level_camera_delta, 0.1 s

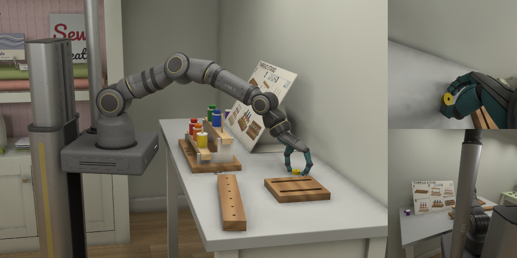R 303 452 1224, 0 100 0, 80 0 -61, 31, tips 13 18 104, 20 61 105, 6 62 105. Base. Camera 465, 0 26 97, 100 0 0

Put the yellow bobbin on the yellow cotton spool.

R500501500500500500495t500504500i500497500m500497500 B500500500
